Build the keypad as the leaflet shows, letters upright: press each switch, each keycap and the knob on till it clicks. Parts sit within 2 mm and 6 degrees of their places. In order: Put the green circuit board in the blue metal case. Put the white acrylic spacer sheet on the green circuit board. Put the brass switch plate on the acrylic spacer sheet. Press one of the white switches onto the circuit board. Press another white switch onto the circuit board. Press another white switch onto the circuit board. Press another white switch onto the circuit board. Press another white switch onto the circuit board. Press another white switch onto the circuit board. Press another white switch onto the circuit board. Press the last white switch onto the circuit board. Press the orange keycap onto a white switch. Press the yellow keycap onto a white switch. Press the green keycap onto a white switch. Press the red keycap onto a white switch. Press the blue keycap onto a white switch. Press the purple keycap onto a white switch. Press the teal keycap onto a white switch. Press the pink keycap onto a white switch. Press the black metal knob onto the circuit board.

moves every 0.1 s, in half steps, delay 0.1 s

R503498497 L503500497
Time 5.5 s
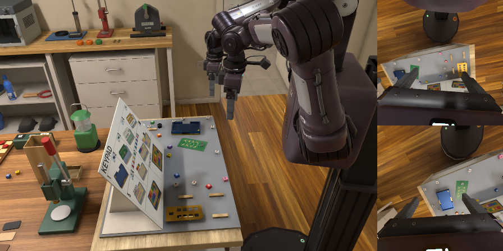C535 R524645533500600500476500403110e596556550 L531622450500600500476500403110e548538371

hold
R503496500
R503494503499498501500 L500498497
R504492504
R507492507497498503500
R508490509497496503500
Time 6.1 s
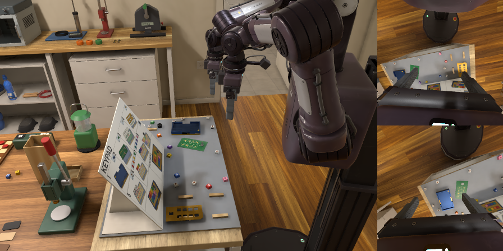C535 R525644534499600498478498403110e598557551 L531622449500600500476500403110e548538371

R510488510496496504500e521500502
R510486510494494506500e527500502
R513484510494494506500e530506505
R514484511493492507500e531510506
R515484513491490508500e534512509
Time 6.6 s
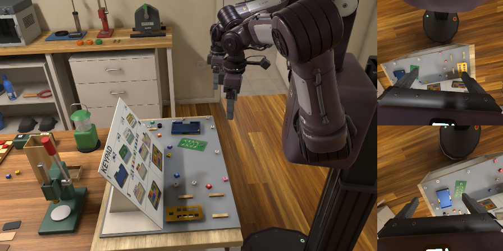C535 R528641538494599492484491402110e607558552 L531622449500600500476500403110e548538371

R515484510491490508500e534514509
R517486506490488510500e535518507 L503500497
R516486504489484511500e538522510
R516486502487482513500e537526512
R516488499486482514500e537530512
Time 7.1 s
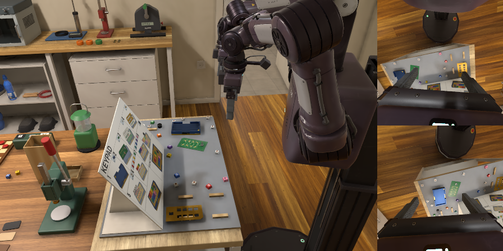C535 R532637541484596478501478402110e619565555 L531622449500600500476500403110e548538371

R513490496487480515500
R510492493487478518500
R509496492487474521500
R506500489487472521500e524548516
R502504484488472523500e515552516
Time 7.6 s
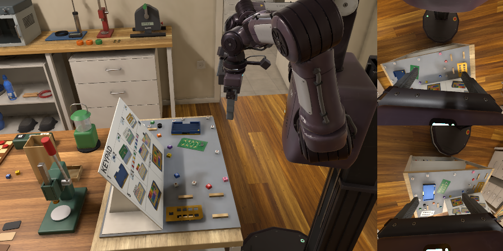C535 R534636539475589462526469409110e628577559 L531622449500600500476500403110e548538371

R499508482490470524500e508558517
R496512479493468524500e501558518
R489516474494466525500e493556518
R486518469494464525500e486558520
R485518462497460525500e474556520
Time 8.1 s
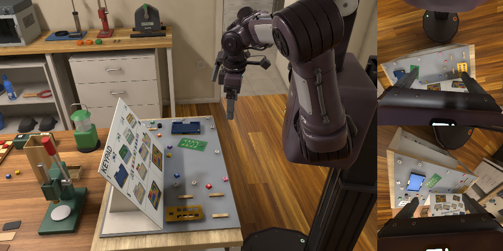C535 R531640532469578445564474428110e629592563 L531622450500600500476500403110e548538371

R482516456500458528500e470554518
R481516452500458528500e464548515
R479514447503456528500e456538515
R481512446505454528500
R482510445508452528500
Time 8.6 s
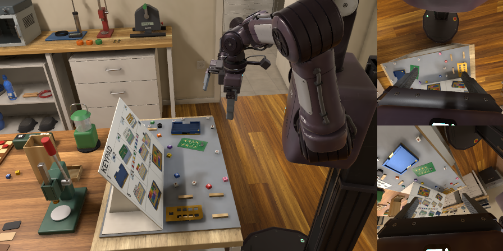C535 R525644520475572435591495459110e619604568 L531622450500600500476500403110e548538371

R484510446510452527500e442518509
R485508448512450527500e441508508
R488506453515450527500e441496505
R491506456517450528500e445484501
R493508462517452526500e446478499 Le500500503
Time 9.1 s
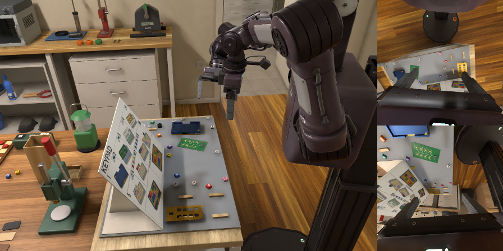C535 R521647507487575435597522506110e603605569 L531622449500600500476500403110e548537371

R496510470520452523500e448470495
R497506477521454521500e449466491
R499506484522456520500e455462491
R500506494522458517500e460462491
R500506503524460516500e465456487
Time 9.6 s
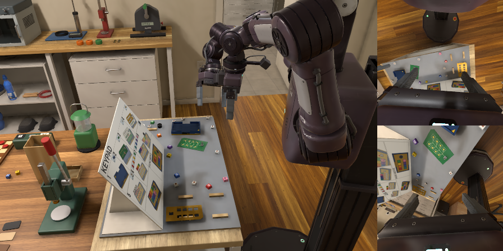C535 R520650502498585448578534552110e591595567 L531622449500600500476500403110e548537371

R498504510524464516500e473452484
R498502516524466513500e479450484
R501500521524468510500e480452483
R500496525524470510500e485452481
R500494531523472509500e490454482
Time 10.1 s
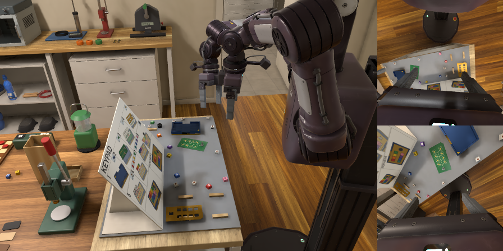C535 R519650509501596471550525583110e586582563 L531622449500600500476500403110e548538371

R501494533523476506500e496454482
R501492533521480504500e495458480
R501490533518482504500e497462480
R501488530518484504500e500466483
R503488528517486503500e500470483
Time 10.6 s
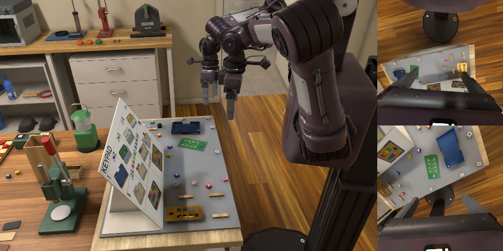C535 R519648518501599488534511593110e586571558 L531622449500600500476500403110e548538371

R504488527514488503500e502474484
R503488523513490502500e502478487
R503490520510492502500e499480487
R501492516508494500500e499484490
R503494509506496500500e497490491
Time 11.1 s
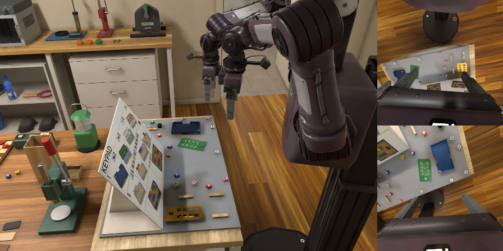C535 R519646524500600498525501597110e587565555 L531622450500600500476500403110e548538371

R501494504e497494494
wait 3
R503498497
hold
B500495504
B500488509
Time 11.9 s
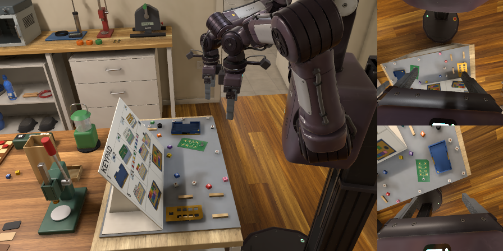C535 R519645525500600499524501597110e587565555 L531622449500600500476500403110e549538372

R503500500500498500500 B499481515
B499475519
R504500504500500500500 B499468524
B500462529
B500457533
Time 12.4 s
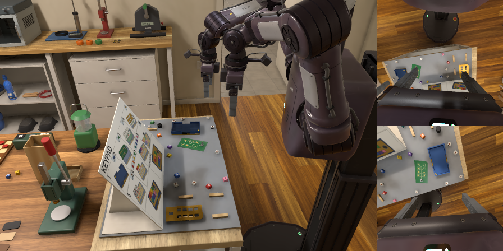C535 R516645533500600500515500599110e581565568 L534622458500600500485500401110e558538382

B500453537
B500448540
B500445543
B500443544
B500441546
